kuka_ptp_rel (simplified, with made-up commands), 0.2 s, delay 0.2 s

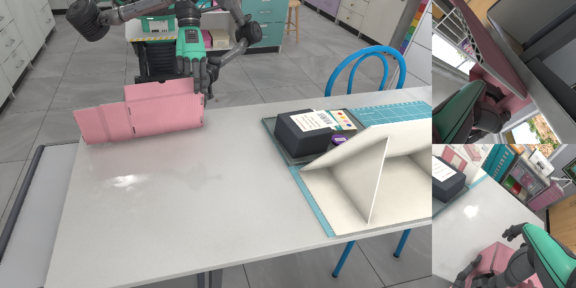R joints 82 2 -65 80 36 -98 63, 564 86 913, -10 -2 -99, 99 -3 -10, 85, tips 15 -3 124, 24 96 126, 6 96 125, -10 40 66, -22 39 59. L joints 13 38 -36 114 -49 -12 -9, 553 94 816, 99 11 -4, -11 99 0, 3, tips 15 -39 122, 22 -57 123, 8 -57 123, -10 -44 56, -22 -41 51. Torso joints 190. Base. Camera 1272 -10 1284, -74 16 -65, 20 98 2

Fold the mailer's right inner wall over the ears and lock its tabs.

R: PTP_REL {A1 -0.82, A2 -0.24, A3 -0.57, A4 -0.21, A5 -0.89, A6 0.30, A7 1.05}
R: GRIP(84.4)
L: PTP_REL {A1 -0.09, A2 -0.01, A3 0.09, A4 0.02, A5 -0.05, A6 0.07, A7 0.04}
L: GRIP(0.0)
